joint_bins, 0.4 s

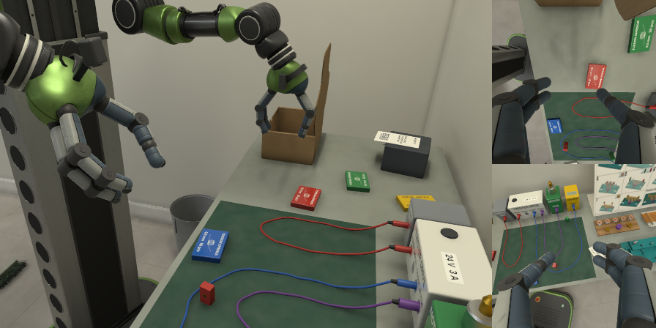R joints 27 -15 124 59 -102 48, 463 -237 288, 68 18 -71, 26 -97 1, 56, tips 0 -37 145, 12 36 147, -12 36 147. L joints 4 -25 122 -8 -58 -167, 369 255 162, 0 0 -100, 96 26 0, 68, tips 0 43 146, 12 -42 146, -12 -42 146. Torso joints 817. Base. Camera 800 -490 504, -52 72 -45, 81 59 2

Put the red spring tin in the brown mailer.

129 127 127 128 128 126 115 128 128 128 128 128 128 128 128 128 127 128 127 127 130 129 138 128 128 128 128 128 128 128 128 128 99 128 128 128
